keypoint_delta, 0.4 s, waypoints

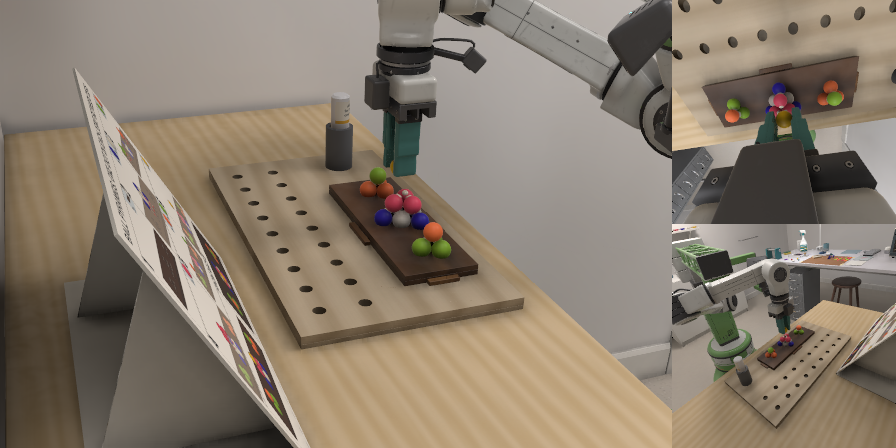R 87 420 1040, 0 100 0, -33 0 95, 23. Camera 532, 1 44 90, 100 -1 0

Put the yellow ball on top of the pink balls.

R507507498500499504503499496
